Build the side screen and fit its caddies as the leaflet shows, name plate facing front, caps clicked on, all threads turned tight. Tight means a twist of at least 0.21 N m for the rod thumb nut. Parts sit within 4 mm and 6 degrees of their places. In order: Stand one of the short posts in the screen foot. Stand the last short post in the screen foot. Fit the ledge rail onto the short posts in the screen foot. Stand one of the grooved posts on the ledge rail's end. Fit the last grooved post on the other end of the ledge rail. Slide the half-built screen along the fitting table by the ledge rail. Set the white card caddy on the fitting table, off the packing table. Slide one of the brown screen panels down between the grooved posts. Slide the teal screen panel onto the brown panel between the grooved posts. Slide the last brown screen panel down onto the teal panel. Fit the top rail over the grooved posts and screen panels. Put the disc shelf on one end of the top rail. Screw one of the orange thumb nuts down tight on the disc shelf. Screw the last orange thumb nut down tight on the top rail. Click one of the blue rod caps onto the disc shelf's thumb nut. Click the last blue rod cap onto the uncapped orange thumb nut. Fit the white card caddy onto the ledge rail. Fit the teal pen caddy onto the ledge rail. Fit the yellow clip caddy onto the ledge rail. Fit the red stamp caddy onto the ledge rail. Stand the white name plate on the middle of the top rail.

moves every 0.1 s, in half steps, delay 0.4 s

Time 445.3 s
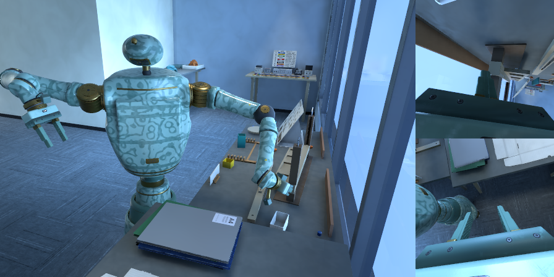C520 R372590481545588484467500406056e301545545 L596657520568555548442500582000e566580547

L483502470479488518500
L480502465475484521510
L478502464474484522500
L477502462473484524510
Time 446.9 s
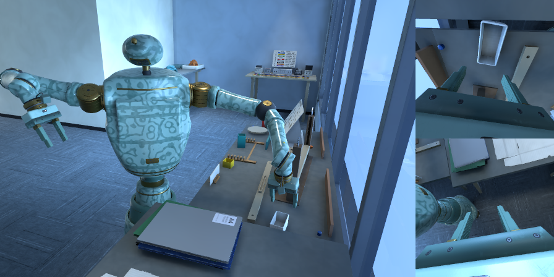C520 R372590481545588484467500406056e301545545 L581658492512599512413504550080e568577552

L496498495495498504500
hold
hold
hold
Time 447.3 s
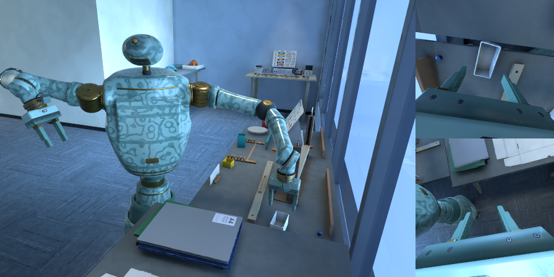C520 R372590481545588484467500406056e301545545 L579657487501600501410500543080e568576553

L499510498
L499524498500502500500
L498540497498504501500
L496550498498506501500
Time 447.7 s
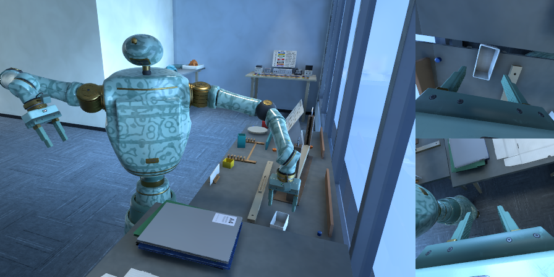C520 R372590481545588484467500406056e301545545 L578657486499600499409500542080e568577553

L499552498497504500500
L500550500497502500500
L500544500
L500538500
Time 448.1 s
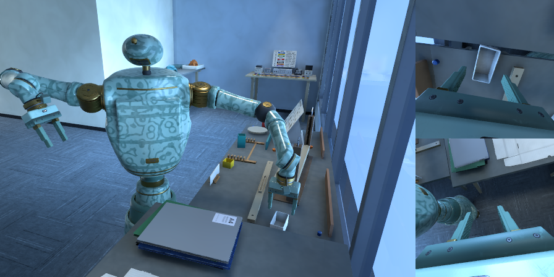C520 R372590481545588484467500406056e301545545 L578663485499600498410500544080e567580551

L499526498
L498516501
L498508501
hold
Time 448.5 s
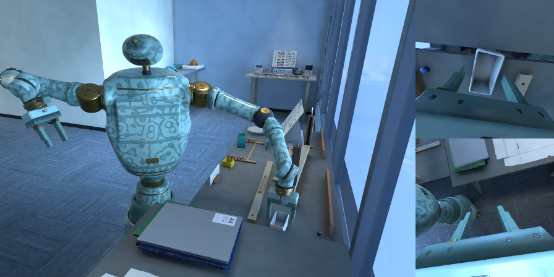C520 R372590481545588484467500406056e301545545 L578673485499600497411500545080e565584549

hold
L501498502500500500460
L501498502500500500460
L500498500500500500460
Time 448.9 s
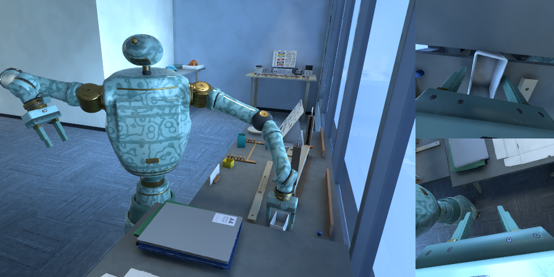C520 R372590481545588484467500406056e301545545 L578677485499600497411500545080e564587548

L500500500500500500490
L500500500500500500490
L500500500500500500490
hold
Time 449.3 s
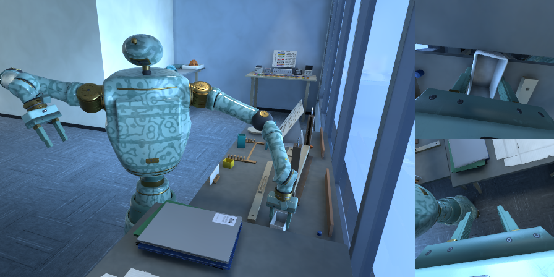C520 R372590481545588484467500406056e301545545 L578677485499600497411500545053e564587548

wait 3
L500492500
L500484500
L498470501
L495460504500502500500
L485454511500506500500
L470458520500510500500e518468529
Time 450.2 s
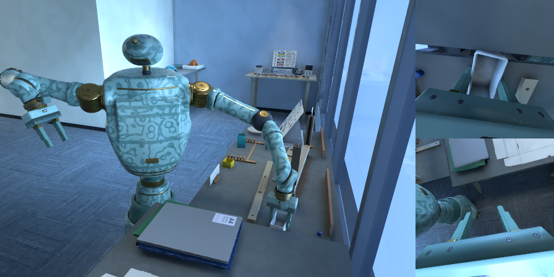C520 R372590481545588485467500406056e301545545 L578676485499600497411500545053e564586548

L449468532500518500500
L433480544503524500500
L420490553503528500500
L414496558501530502500
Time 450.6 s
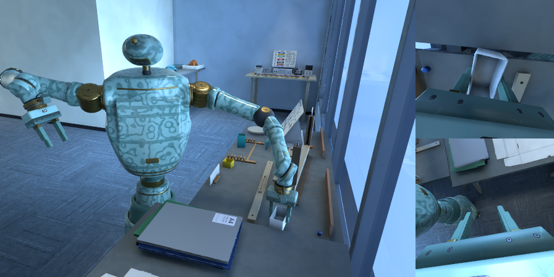C520 R372590481545588484467500406056e301545545 L576669486499600497412501547053e567583551

L409500562501532502500
L409500562503532500500
L409500562503532500500
L409500559503532500500
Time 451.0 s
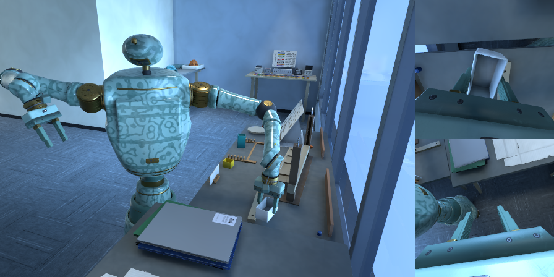C520 R372590481545588485467500406056e301545545 L561665496500600498422501563053e571577562

L414504555503530500500
L422508552503528500500
L438514540501522502500
L455518530500516500500
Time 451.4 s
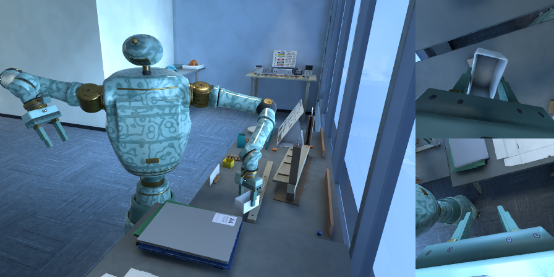C520 R372590481545588485467500406056e301545545 L542665508500600499439501579053e571577567

L476516518
L489514508500504500500e497502490
L497508502
hold
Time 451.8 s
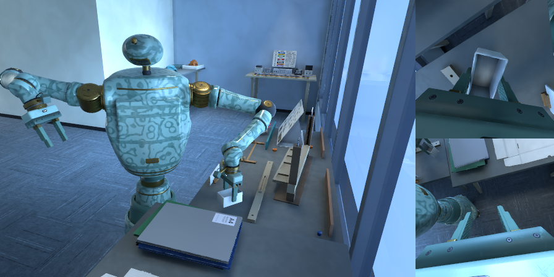C520 R372590481545588485467500406056e301545545 L528667517500600500453500588053e571580566

hold
hold
L500506500
L499516498
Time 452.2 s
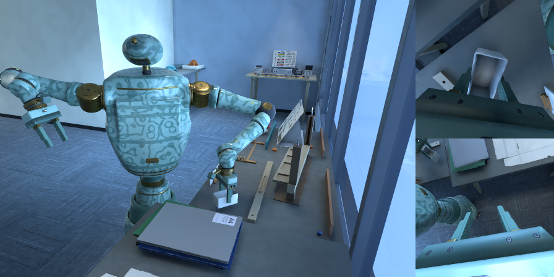C520 R372590481545588484467500406056e301545545 L525670520500600500457500590053e570581564

L499524496498500501500
L499528496
L500526497498500501500
L500522500
L500512500
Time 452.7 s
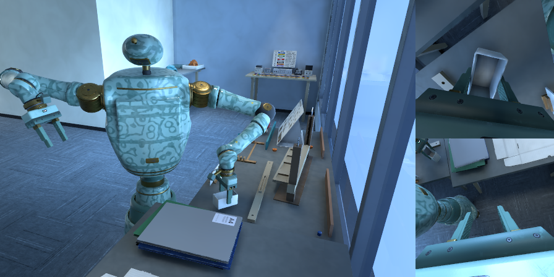C520 R372590481545588484467500406056e301545545 L524672519500600500457500590053e570582563

L498506501
L500504500
hold
hold
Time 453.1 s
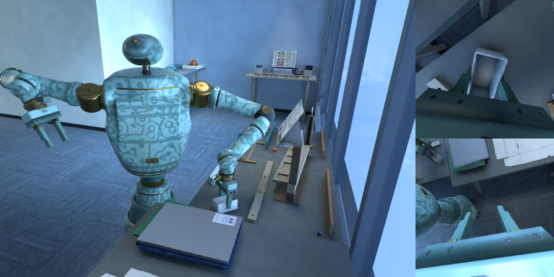C520 R372590481545588484467500406056e301545545 L525677519500600499457501590053e569584562

L501504502502498499517
hold
L501502502499500498500
hold
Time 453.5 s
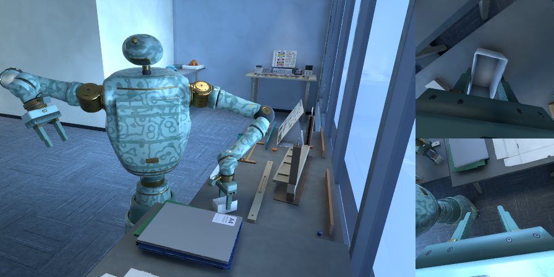C520 R372590481545588484467500406056e301545545 L524678518499600499457500590053e569585562

hold
hold
hold
hold
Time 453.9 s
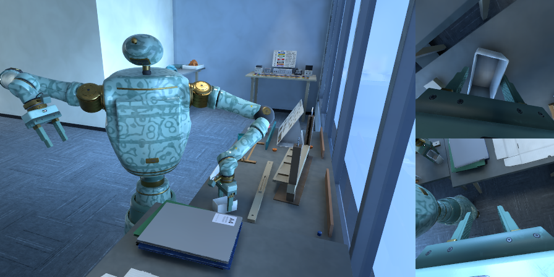C520 R372590481545588485467500406056e301545545 L524678518499600499457500590070e569585562

L500490500
L500478500
L500462500
L500448500
L503440500
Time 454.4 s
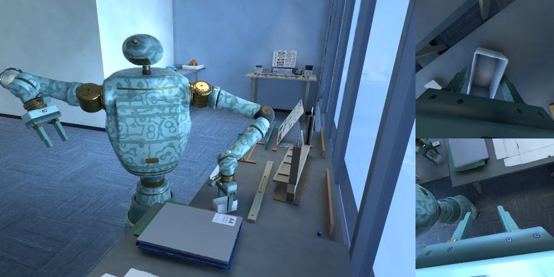C520 R372590481545588484467500406056e301545545 L524678519499600499457501590070e569585562

L500442500
L500456500
L500472500
L500486500
